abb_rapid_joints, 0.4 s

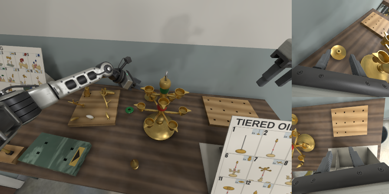R joints 120 65 -107 103 -80 88 29, 453 -319 312, 17 3 -98, 15 -99 0, 48. L joints 59 35 -67 71 -85 43 -40, 609 107 123, 41 -65 -64, -85 -53 0, 54. Torso joints 456. Base. Head 8 45. Camera 120 11 531, 70 10 -71, 14 -99 0
T_ROB_R: MoveAbsJ [119.7,64.6,-106.8,103.0,-80.3,88.4,28.5], vmax, fine, tool0;
T_ROB_R: g_MoveTo 47.8;
T_ROB_L: MoveAbsJ [59.2,35.3,-67.0,71.3,-84.7,42.7,-40.1], vmax, fine, tool0;
T_ROB_L: g_MoveTo 54.0;
Set_torso [455.8];
Set_base [0.0,0.0,0.0];
Set_head [8.0,45.1];

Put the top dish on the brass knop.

T_ROB_L: MoveAbsJ [55.8,24.8,-66.6,56.7,-83.1,39.1,-50.1], vmax, fine, tool0;
